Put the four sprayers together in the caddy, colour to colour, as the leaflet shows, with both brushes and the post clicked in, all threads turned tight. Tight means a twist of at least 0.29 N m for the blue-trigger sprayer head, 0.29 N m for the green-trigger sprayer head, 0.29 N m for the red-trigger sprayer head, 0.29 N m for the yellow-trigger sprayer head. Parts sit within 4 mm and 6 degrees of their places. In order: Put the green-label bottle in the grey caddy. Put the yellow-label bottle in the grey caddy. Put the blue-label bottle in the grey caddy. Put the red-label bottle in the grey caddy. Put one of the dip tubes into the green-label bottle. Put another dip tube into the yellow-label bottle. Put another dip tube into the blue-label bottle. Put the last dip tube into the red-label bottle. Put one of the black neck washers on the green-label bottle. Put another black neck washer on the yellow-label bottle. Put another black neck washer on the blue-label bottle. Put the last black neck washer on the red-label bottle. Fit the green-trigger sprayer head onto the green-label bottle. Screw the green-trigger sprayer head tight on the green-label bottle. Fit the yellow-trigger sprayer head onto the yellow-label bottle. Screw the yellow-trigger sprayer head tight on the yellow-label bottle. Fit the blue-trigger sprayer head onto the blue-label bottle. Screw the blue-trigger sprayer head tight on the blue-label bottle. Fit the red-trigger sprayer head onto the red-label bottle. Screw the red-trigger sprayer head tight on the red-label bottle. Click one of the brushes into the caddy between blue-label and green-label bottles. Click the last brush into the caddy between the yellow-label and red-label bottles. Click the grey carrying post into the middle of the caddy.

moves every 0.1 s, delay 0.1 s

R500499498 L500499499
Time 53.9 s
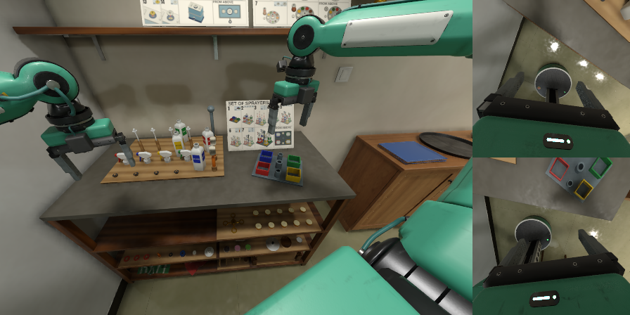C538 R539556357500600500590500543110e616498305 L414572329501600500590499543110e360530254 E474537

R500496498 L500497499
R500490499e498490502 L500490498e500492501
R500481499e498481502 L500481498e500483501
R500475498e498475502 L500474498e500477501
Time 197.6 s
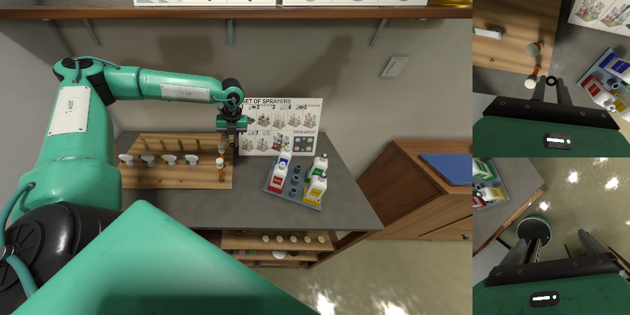C546 R628552271500600500587500451110e629494178 L499609373499600500600501498023e410538355 E529546

L558493504e557494514
L558494504e557495510
L558493505
L554494505
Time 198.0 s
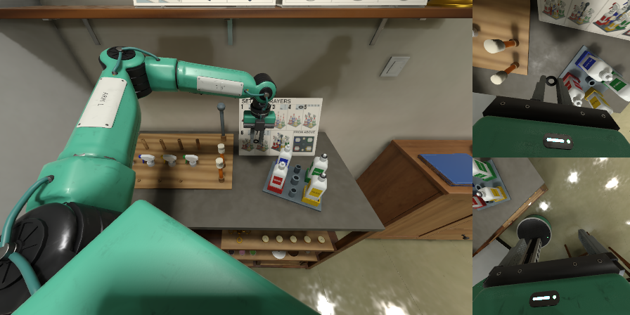C546 R627552271500600500587500451110e629494178 L524606375499600500600501498023e434535360 E529546

L550494505
L545495504
L540497504
L533501503500500499500
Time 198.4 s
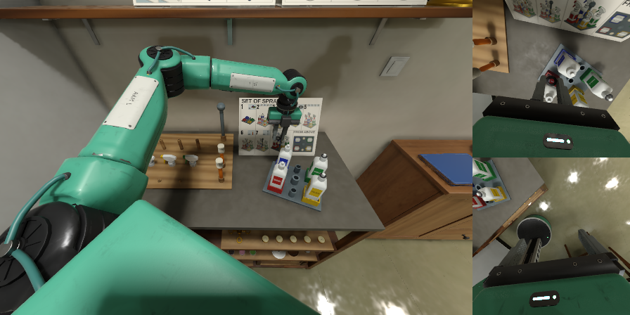C546 R627552271500600500587500451110e628494177 L545604377499600500600501498023e455535361 E529546

L526507502
L515512501
L504513501
L498509500e503503500
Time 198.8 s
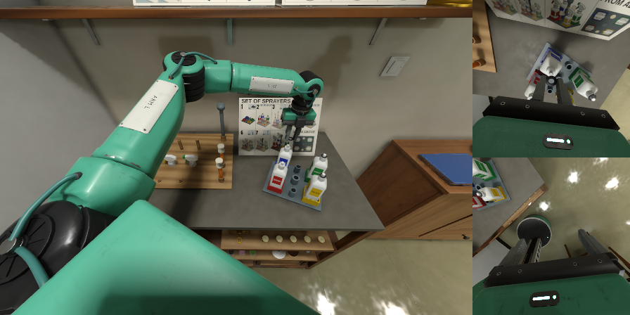C546 R627552271500600500587500451110e628494177 L557607378500600500600500498023e467538360 E529546

L498504500
L499500499
hold
hold
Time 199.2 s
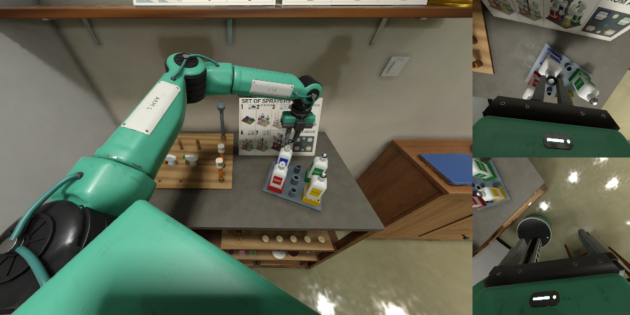C546 R627552271500600500587500451110e628494177 L557610378500600500600500498023e467539360 E529546

hold
hold
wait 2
L497499500
L496499500
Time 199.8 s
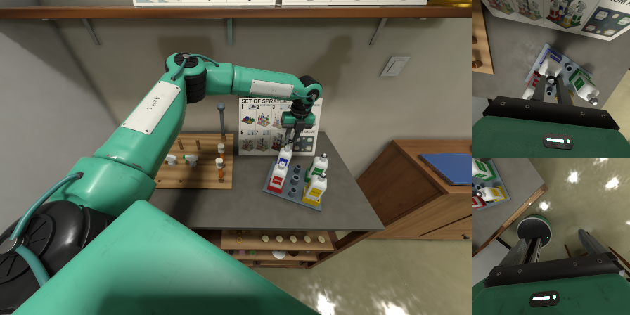C546 R627552271500600500587500451110e628494177 L557610378500600500600500498023e467539360 E529546

hold
hold
hold
L498506498
L498512497
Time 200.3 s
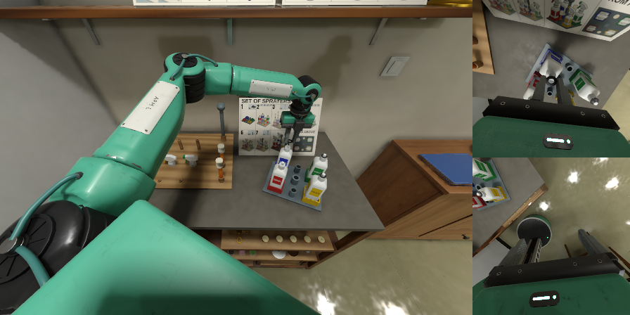C546 R627552271500600500587500451110e628494177 L556610379500600500600500498023e466538360 E529546

L497513498
L498508499
L498507500
L499507499
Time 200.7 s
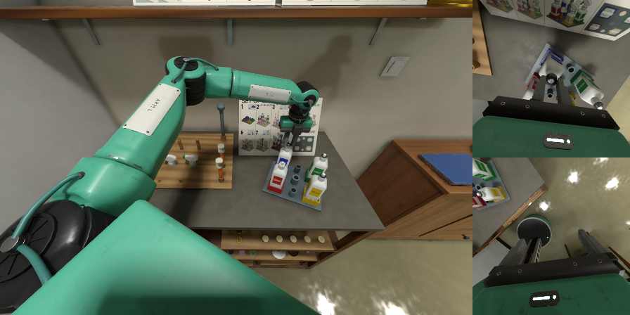C546 R627552271500600500587500451110e628494177 L556614378500600500600500498023e466541361 E529546

hold
hold
L498499500
hold
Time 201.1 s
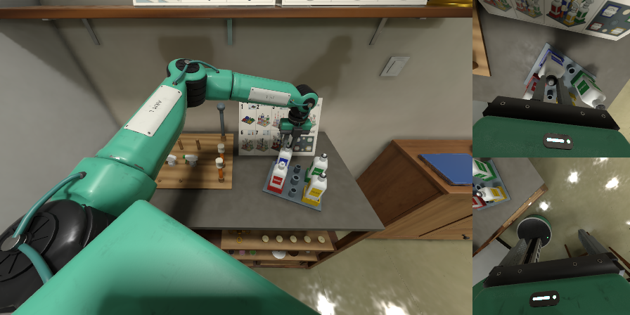C546 R627552271500600500587500451110e628494177 L556616378500600500600500498023e467542361 E529546

L498499500500500500537
hold
L499499499
hold
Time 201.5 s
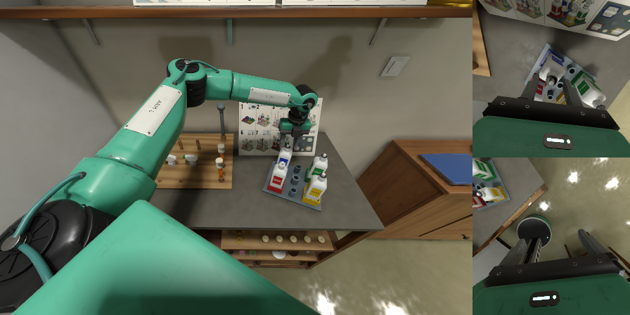C546 R627552271500600500587500451110e628494177 L556616378500600500600500498059e467542361 E529546

hold
hold
L499492500
L496484499
L482477498
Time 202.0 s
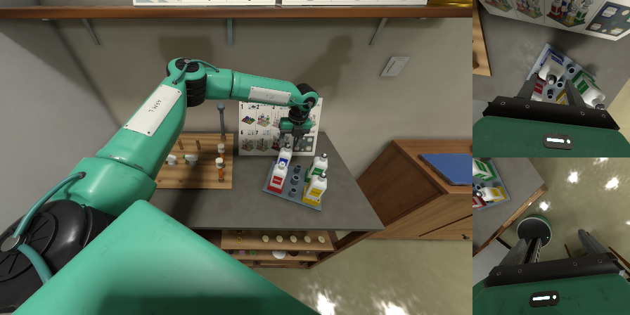C546 R627552271500600500587500451110e628494177 L556614378500600500600500498060e467541361 E529546

L465477497500499500497
L452484496500498500500
L445494495500497500500e450492501
L442500495e448496499
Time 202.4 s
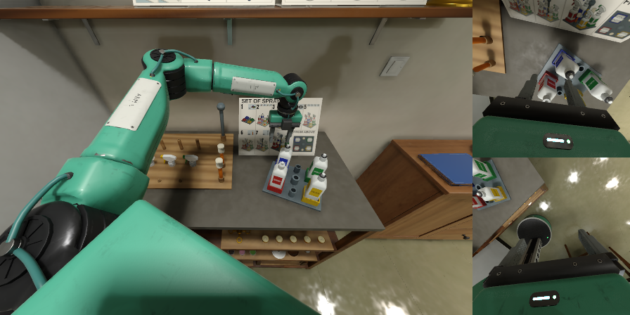C546 R627552271500600500587500451110e628494178 L541607377500600500600500500057e454537362 E529546

L443502495500498500496e448500497
L442503495499498500500e447502494
L443504495499498501500
L442503495500498501500
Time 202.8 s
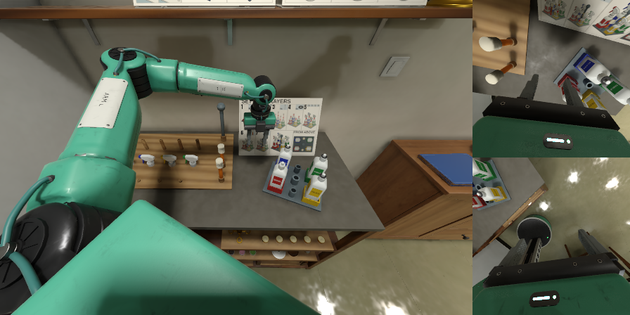C546 R627552271500600500587500451110e629494178 L518608375501600500600499503053e431535360 E529546

L443503494500497501497
L443503494
L442503494499498500500
L443503495500498500500e451510476
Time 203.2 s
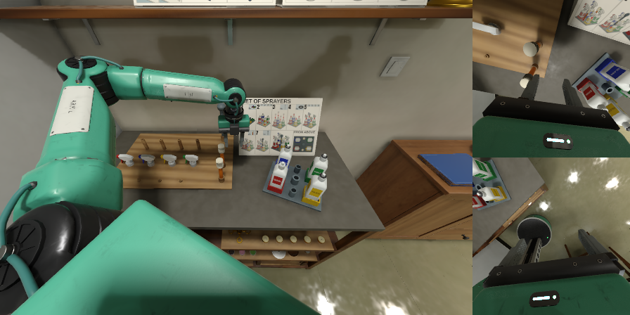C546 R628552271500600500587500451110e629494178 L495610373500600500600500506050e408539354 E529546

L443503495500497500496e453511473
L443504495e454514470
L443505494500498501500
L444506494500498501500
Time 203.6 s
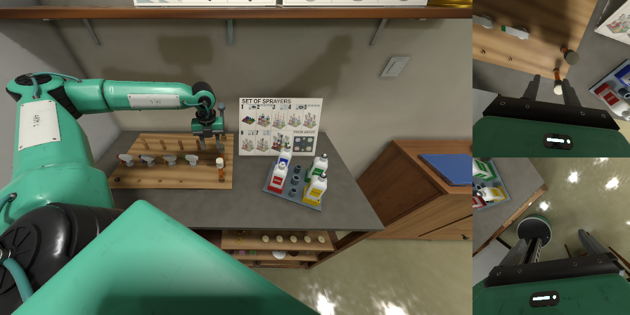C546 R628552271500600500587500451110e629494178 L472612371501600500600499509046e386544342 E529546

L444508494499498500497
L444510494499498500500
L445512494500498501500
L446513495500498501500
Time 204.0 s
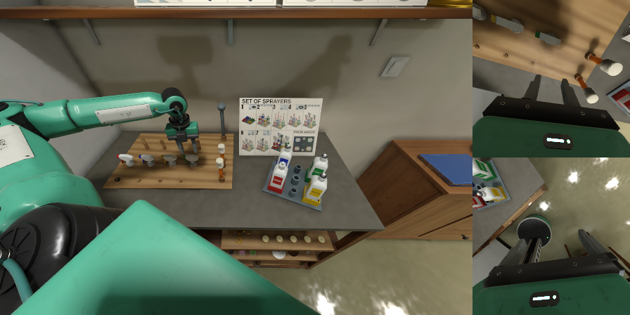C546 R628552271500600500587500451110e629494178 L448616369501600500599499512043e369554326 E529546

L446513495500497501497
L446512494
L446512494500498500500e481521457
L446513494500498500500e484523457
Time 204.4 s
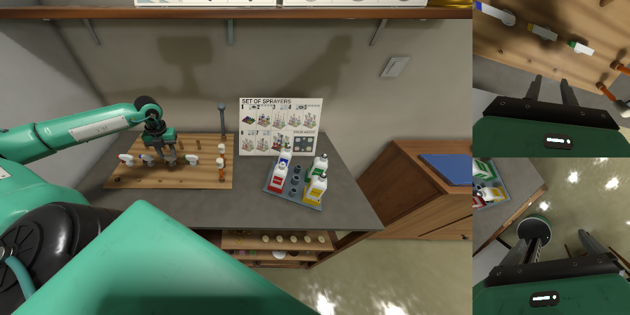C546 R628552271500600500587500451110e629494178 L426621367500600500599500515040e358562308 E529546

L445513494500498500500
L446513494500498501500
L446513495500497501500
L446513495e494512467
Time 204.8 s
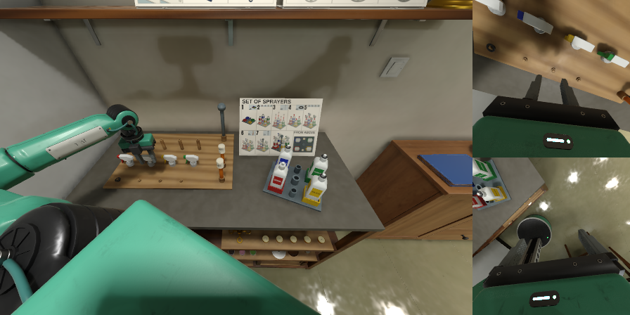C546 R628552271500600500587500451110e630494178 L403627365500600500598500518040e352571291 E529546

L445512494500498500500e496513469
L446512494500498500500e497509473
L447512495501498500500e498505478
L451512495500498501500e499505483
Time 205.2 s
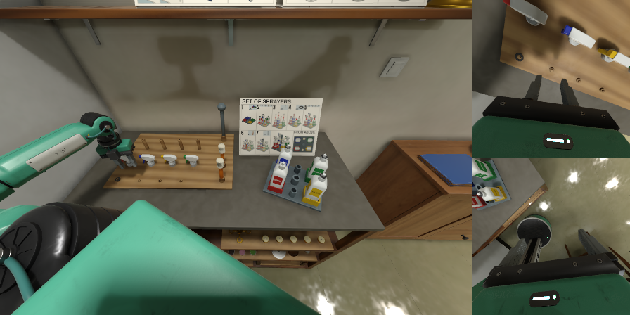C546 R628552271500600500587500451110e630494179 L380633364501600500598499521040e350575278 E529546

L454512495500498501500
L462514496
L469518496501499500500
L483520497e501505498
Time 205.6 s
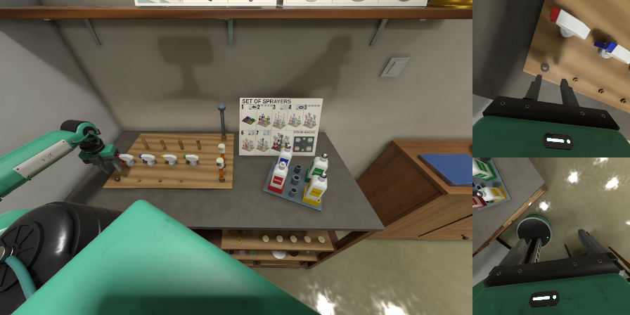C546 R628552271500600500587500451110e630494179 L362639362500600500597500523040e350576272 E529546

L494519498
L500512500
L501505499
hold
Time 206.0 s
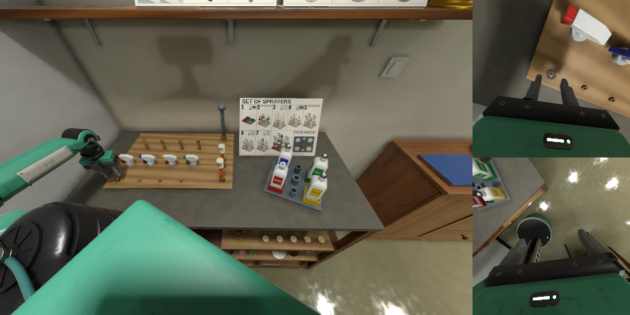C546 R628552271500600500587500451110e630494179 L359646362500600500597499524040e350578271 E529546

hold
L500498499
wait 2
L500499499
L501499499
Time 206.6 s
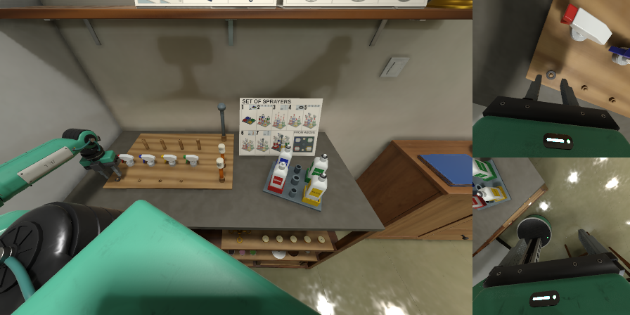C546 R628552271500600500587500451110e630494179 L359646362500600500597500524040e350577271 E529546

L502499499
hold
hold
hold
L500508499
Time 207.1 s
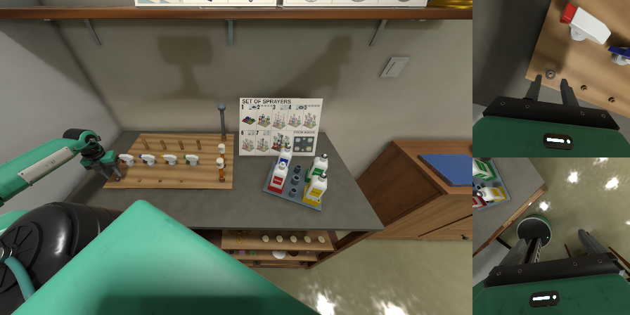C546 R628552271500600500587500451110e630494179 L360646362500600500597500524040e350577271 E529546

L499516499e501504504
L499518499
L500513499500499500500
L501507498
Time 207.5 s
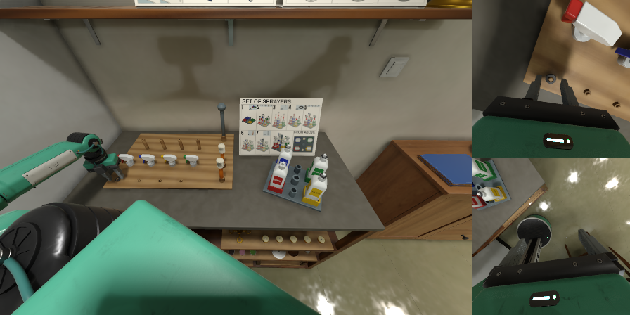C546 R628552271500600500587500451110e630494179 L360651362500600500597500524040e350578272 E529546

hold
hold
L500498499500500500481
hold
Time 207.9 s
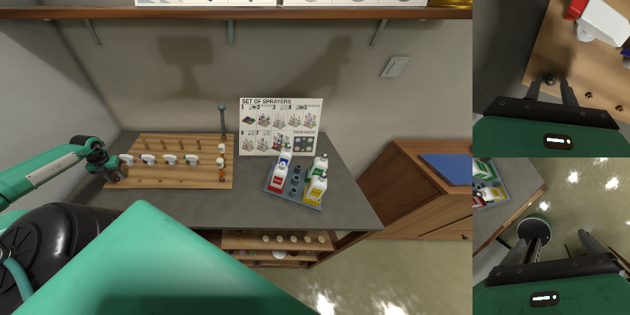C546 R628552271500600500587500451110e630494179 L360654362500600500597500524040e350578272 E529546

hold
hold
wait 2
L500493499
L503487499
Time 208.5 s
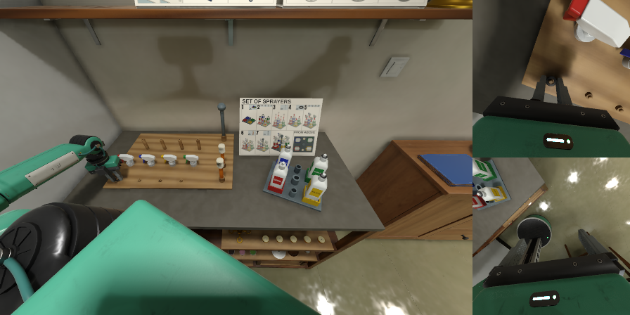C546 R628552271500600500587500451110e630494179 L360653362500600500597500524022e350578272 E529546

L514480498500501500500e500500499
L528477497500502500500e500500500
L542476497e500498504
L552479497500502500500e500497509
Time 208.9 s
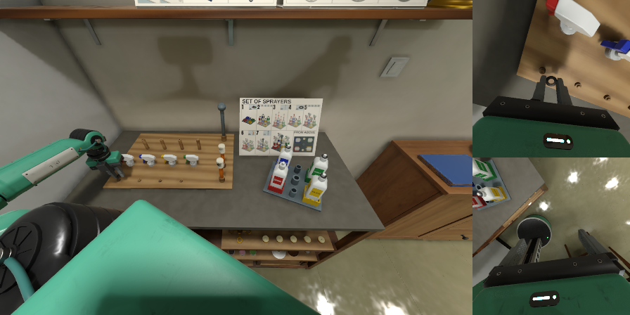C546 R628552271500600500587500451110e630494179 L368645362500600500597500523022e350578272 E529546

L555480497500502500500e500495513
L557480496500503500500e501495518
L556480496e502494522
L557481496500502500500e503494527
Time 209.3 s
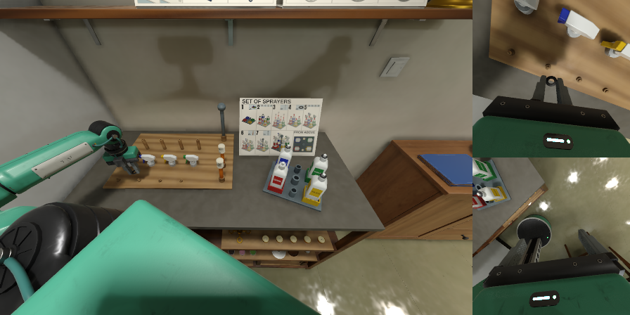C546 R628552271500600500587500451110e629494179 L390637360500600500598500520022e350576276 E529546

L557481497500502500500e504491532
L557480497500503500500e506487537
L555480497500503499500e508486538
L556481496500503499500e511483542
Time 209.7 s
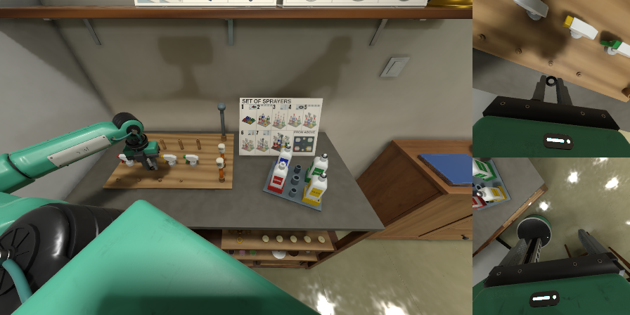C546 R628552271500600500587500451110e629494178 L414629359499600500599501517022e352572289 E529546

L555481496e515482545
L557480496500502500500
L556480497500502500500
L557481497500503499500
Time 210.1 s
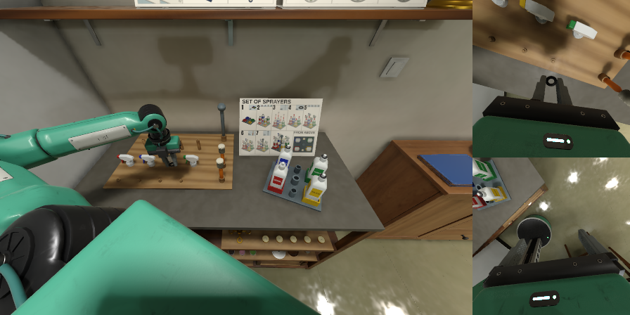C546 R628553271500600500587500451110e629494178 L437622358499600500599501514022e357565307 E529546

L557481497500503499500
L557481496
L557483496500502499500
L557485496500503499500
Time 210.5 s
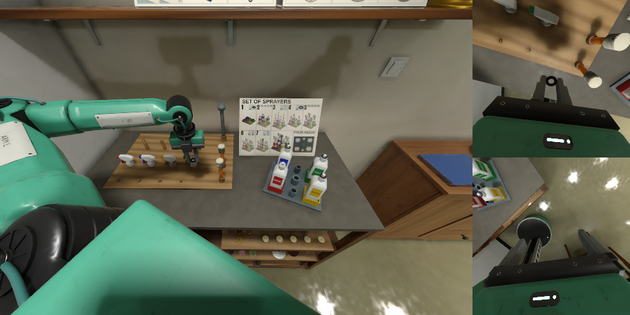C546 R628553271500600500587500451110e629494178 L461615357499600500599501511022e370552328 E529546

L558488497e551471541
L559490497500502500500e556472539
L558491497500502500500e557476534
L558492496500503499500e557481529
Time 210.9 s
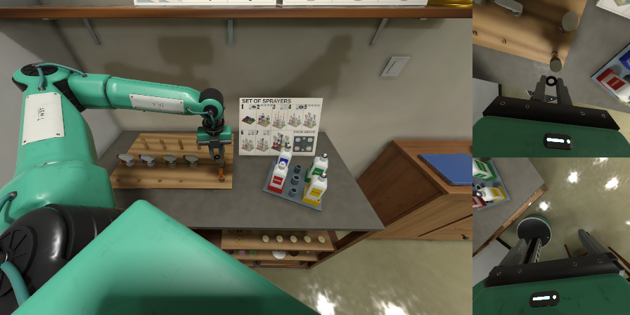C546 R628552271500600500587500451110e629494178 L485610356499600500600501507022e391540345 E529546

L558493497e558484525
L559493497501503499500e560488522
L558492496e560489517
L557492496500502499500e558492513
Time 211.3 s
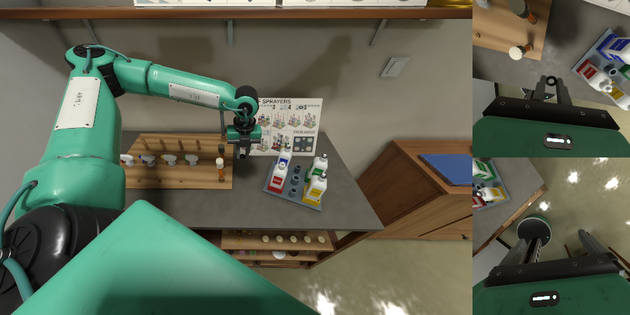C546 R628552271500600500587500451110e629494178 L509608354499600500600501503022e416533356 E529546

L554493497500502499500e555493509
L551493497500503499500e553495506
L545494497e546497503
L540496498500502499500
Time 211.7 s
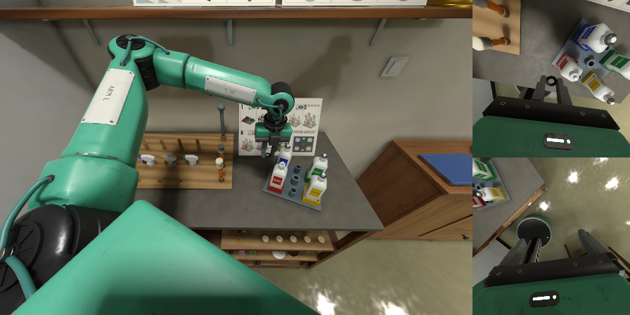C546 R627552271500600500587500451110e629494178 L532605353500600500600500500022e439529360 E529546

L533502498
L527507498
L515511499501501499500
L505513500
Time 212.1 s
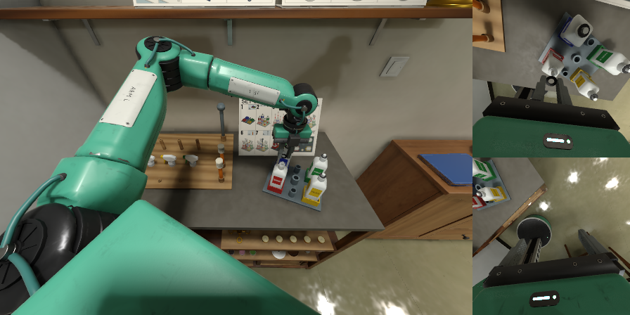C546 R627552271500600500587500451110e628494178 L545606353500600500600500499022e454530360 E529546

L498510500
hold
hold
hold
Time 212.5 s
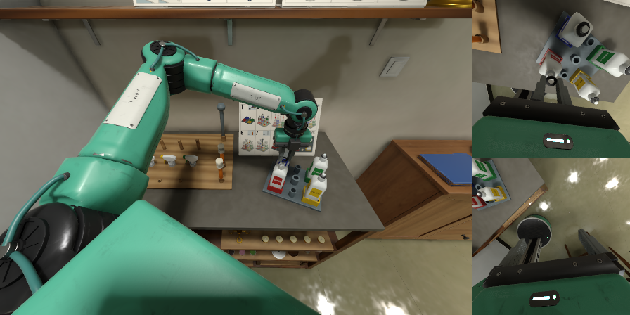C546 R627552271500600500587500451110e629494178 L546610353500600500600500498022e456532360 E529546

hold
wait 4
L497500500
hold
hold
